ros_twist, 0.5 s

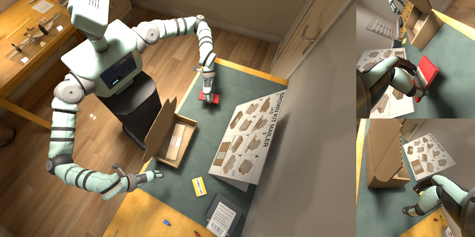R 555 -238 969, 7 12 -99, 52 84 14, 50, tips 13 8 104, 18 70 105, 3 71 105. L 469 261 936, 22 15 -96, -53 85 1, 48, tips 13 -8 105, 18 -70 105, 3 -68 105. Base. Camera 726 -180 1734, -33 26 -91, 73 68 -7

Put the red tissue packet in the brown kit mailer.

right_twist: {linear: {x: 0.000, y: 0.000, z: 0.000}, angular: {x: 0.00, y: 0.00, z: 0.00}}
right_gripper: {position: 0.051}
right_thumb: {thumb_x: 0.000, thumb_y: 0.000, thumb_z: 0.000}
right_index: {index_x: 0.000, index_y: 0.000, index_z: 0.000}
right_middle: {middle_x: 0.000, middle_y: 0.000, middle_z: 0.000}
left_twist: {linear: {x: 0.001, y: -0.190, z: 0.036}, angular: {x: 0.01, y: 0.00, z: -1.18}}
left_gripper: {position: 0.034}
left_thumb: {thumb_x: 0.000, thumb_y: 0.000, thumb_z: 0.000}
left_index: {index_x: 0.000, index_y: 0.000, index_z: 0.000}
left_middle: {middle_x: 0.000, middle_y: 0.000, middle_z: 0.000}
cmd_vel: {linear: {x: 0.000, y: 0.000}, angular: {z: 0.000}}
